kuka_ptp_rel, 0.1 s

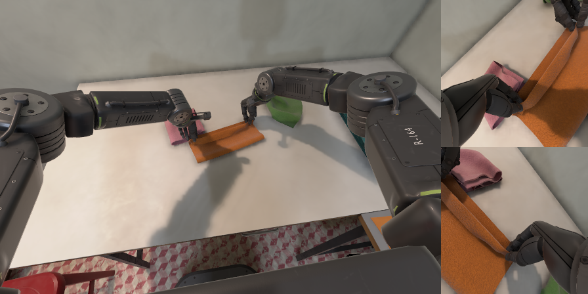R joints 82 28 -112 55 104 -44 1, 633 -196 828, -29 -3 -96, 87 40 -27, 0, tips 13 31 105, 19 43 106, 7 44 105, -11 38 102, -23 40 92. L joints 86 13 -116 73 74 -49 70, 577 14 832, -28 -7 -96, -96 6 28, 0, tips 14 -34 105, 19 -46 107, 3 -44 104, -10 -39 102, -23 -41 92. Torso joints 735. Base. Head -9 54. Camera 127 -12 1395, 57 -9 -81, -15 -99 0

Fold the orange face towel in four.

R: PTP_REL {A1 0.10, A2 0.19, A3 -0.10, A4 0.54, A5 -0.26, A6 0.11, A7 0.44}
R: GRIP(0.0)
L: PTP_REL {A1 0.02, A2 0.09, A3 0.03, A4 0.21, A5 -0.12, A6 -0.06, A7 0.15}
